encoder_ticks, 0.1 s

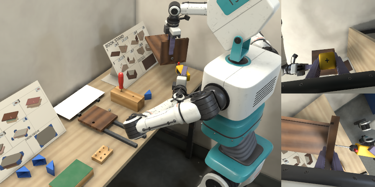R joints 114 27 -110 70 109 -88 159, 575 -200 1064, 6 -2 -100, -86 50 -6, 16. L joints 55 30 -94 119 -44 -32 8, 420 -141 1019, 51 -86 1, -1 -1 -100, 42. Torso joints 387. Base. Camera -427 1071 1947, 56 -58 -59, -72 -70 0
3340,2358,795,2841,3293,1052,3853,16,2669,2393,981,3400,1548,1688,2140,42,387,0,0,2048

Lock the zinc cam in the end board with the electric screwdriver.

3340,2347,799,2835,3314,1032,3857,0,2687,2381,982,3378,1563,1705,2137,32,387,0,0,2048
